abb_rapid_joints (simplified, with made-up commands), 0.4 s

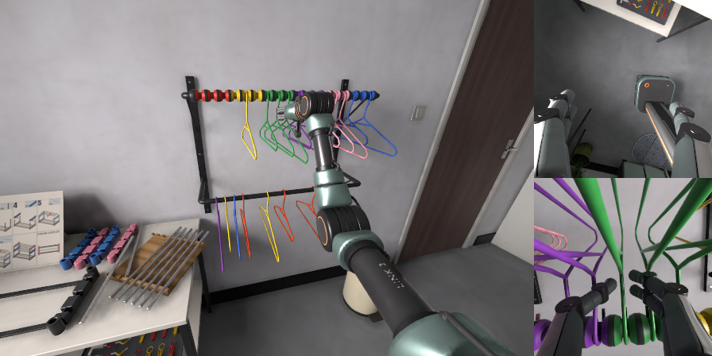R joints 78 26 70 10 -69 -89, 764 -499 572, 94 -27 -19, 28 96 3, 16, tips 0 -17 146, 12 16 147, -12 17 147. L joints 17 123 119 -53 90 -66, 349 400 353, 0 0 -100, 0 -100 0, 126, tips 0 75 145, 12 -74 147, -12 -74 147. Torso joints 595. Base. Head -30 23. Camera 134 -46 642, 80 -46 -39, -50 -87 0
T_ROB_R: MoveAbsJ [78.2,25.5,69.6,10.3,-69.4,-88.6], v10, fine, tool0;
T_ROB_R: g_MoveTo 16.3;
T_ROB_R: Set_thumb [0.0,-17.1,145.5];
T_ROB_R: Set_index [11.5,16.0,146.9];
T_ROB_R: Set_middle [-11.5,16.6,146.8];
T_ROB_L: MoveAbsJ [16.5,123.5,118.8,-52.9,89.7,-66.3], v10, fine, tool0;
T_ROB_L: g_MoveTo 126.1;
T_ROB_L: Set_thumb [0.0,75.1,145.4];
T_ROB_L: Set_index [11.5,-74.1,146.5];
T_ROB_L: Set_middle [-11.5,-74.1,146.5];
Set_torso [594.6];
Set_base [0.0,0.0,0.0];
Set_head [-30.1,23.1];

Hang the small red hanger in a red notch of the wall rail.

T_ROB_R: MoveAbsJ [77.4,26.0,72.1,10.7,-71.1,-88.1], v30, fine, tool0;
T_ROB_R: g_MoveTo 16.7;
T_ROB_R: Set_thumb [0.0,-16.6,145.4];
T_ROB_R: Set_index [11.5,17.0,146.9];
T_ROB_R: Set_middle [-11.5,16.7,146.7];
T_ROB_L: MoveAbsJ [16.6,123.4,118.8,-52.9,89.7,-66.2], v10, fine, tool0;
Set_base [0.0,-0.1,0.0];
